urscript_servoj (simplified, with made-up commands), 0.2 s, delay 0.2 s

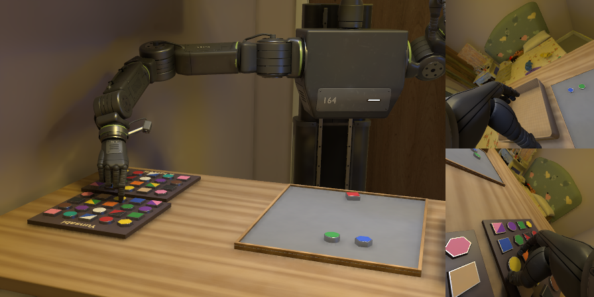R joints 93 102 -109 90 107 -39 -29, 396 -583 27, 0 0 -100, 99 12 0, 19, tips 12 18 104, 13 62 105, 5 37 56, -8 36 50, -18 34 45. L joints 146 24 -116 95 106 -71 65, 510 55 373, 0 0 -100, -100 0 0, 81, tips 13 10 103, 18 -89 104, 3 -90 105, -11 -90 102, -24 -88 86. Torso joints 620. Base. Camera 1631 -427 415, -97 5 -23, 5 100 1
right: servoj([1.6171, 1.7837, -1.9033, 1.5651, 1.8706, -0.6864, -0.5131])
right: rq_move(196)
right: set_thumb([0.012, 0.018, 0.104])
right: set_index([0.013, 0.062, 0.105])
right: set_middle([0.005, 0.037, 0.056])
right: set_ring([-0.008, 0.036, 0.050])
right: set_little([-0.018, 0.034, 0.045])
left: servoj([2.5434, 0.4139, -2.0229, 1.6628, 1.8547, -1.2419, 1.1341])
left: rq_move(0)
left: set_thumb([0.013, 0.010, 0.103])
left: set_index([0.018, -0.089, 0.104])
left: set_middle([0.003, -0.090, 0.105])
left: set_ring([-0.011, -0.090, 0.102])
left: set_little([-0.024, -0.088, 0.086])
set_torso([0.620])
set_base([0.000, 0.000, 0.0000])

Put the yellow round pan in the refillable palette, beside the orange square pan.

right: servoj([1.6048, 1.8147, -1.7971, 1.5940, 1.7415, -0.7512, -0.3101])
right: rq_move(113)
right: set_thumb([0.012, -0.002, 0.104])
right: set_index([0.013, 0.080, 0.105])
right: set_middle([0.005, 0.037, 0.062])
right: set_ring([-0.008, 0.034, 0.055])
right: set_little([-0.018, 0.034, 0.048])
